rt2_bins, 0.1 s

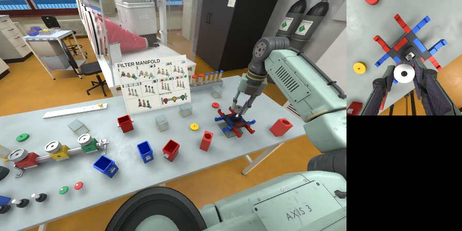R 546 -436 171, 1 1 -100, -67 -75 -1, 33. Base. Head -17 46. Camera 233 -24 550, 67 -20 -72, -29 -96 0

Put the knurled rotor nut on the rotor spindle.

0 128 124 126 128 129 129 255 128 128 128 128 128
